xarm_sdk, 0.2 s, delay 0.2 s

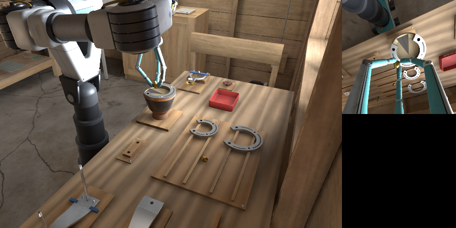R 273 107 173, 11 -2 -99, 76 65 7, 16, tips 0 -15 199, 10 5 197, -14 8 199. Camera 754 -690 630, -39 75 -54, 89 46 1
arm.set_servo_cartesian([272.9, 106.8, 172.5, 175.8, 5.0, 130.3])
arm.set_gripper_position(75)
arm.move_thumb(0.0, -15.1, 198.9)
arm.move_index(9.6, 5.3, 197.5)
arm.move_middle(-14.3, 8.2, 199.3)

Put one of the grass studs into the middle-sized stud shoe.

arm.set_servo_cartesian([241.6, 100.2, 159.2, 182.0, 9.0, 183.4])
arm.set_gripper_position(5)
arm.move_thumb(0.0, -11.0, 197.8)
arm.move_index(9.5, 5.2, 197.5)
arm.move_middle(-10.0, 2.6, 197.2)
